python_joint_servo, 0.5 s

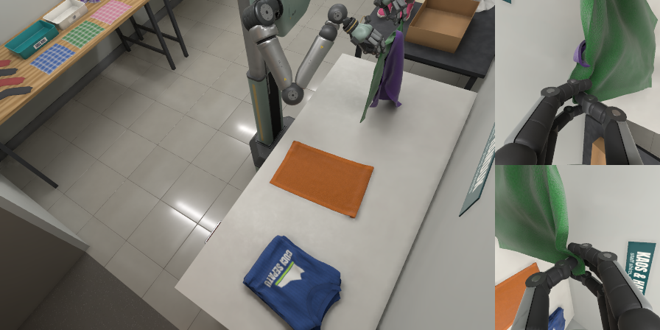R joints 37 22 -46 137 16 -105 36, 549 -67 1316, 82 9 -56, 57 -2 82, 0, tips 0 -9 143, 23 -5 144, 0 9 149, -23 -7 141. L joints 86 60 -69 140 -74 -33 153, 546 167 1309, 75 -25 -61, -62 3 -78, 0, tips 0 5 143, 23 11 141, 0 -12 149, -23 7 141. Torso joints 939. Base. Camera 820 -1215 2266, -39 37 -84, 82 55 -14
right.servo_j([0.649, 0.377, -0.804, 2.386, 0.271, -1.833, 0.634])
right.gripper.move(0.000)
right.move_thumb(0.000, -0.009, 0.143)
right.move_index(0.023, -0.005, 0.144)
right.move_middle(0.000, 0.009, 0.149)
right.move_ring(-0.023, -0.007, 0.141)
left.servo_j([1.500, 1.045, -1.203, 2.436, -1.299, -0.575, 2.677])
left.gripper.move(0.000)
left.move_thumb(0.000, 0.005, 0.143)
left.move_index(0.023, 0.011, 0.141)
left.move_middle(0.000, -0.012, 0.149)
left.move_ring(-0.023, 0.007, 0.141)
torso.move(0.939)
base.move(0.000, 0.000, 0.000)

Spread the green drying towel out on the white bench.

right.servo_j([0.649, 0.376, -0.804, 2.386, 0.271, -1.833, 0.633])
right.move_thumb(0.000, 0.009, 0.132)
right.move_index(0.023, -0.012, 0.140)
right.move_middle(0.000, -0.009, 0.140)
right.move_ring(-0.023, -0.008, 0.141)
left.servo_j([1.500, 1.047, -1.202, 2.436, -1.298, -0.574, 2.675])
left.move_thumb(0.000, -0.012, 0.132)
left.move_index(0.023, 0.012, 0.140)
left.move_middle(0.000, 0.009, 0.141)
base.move(-0.001, -0.002, 0.000)
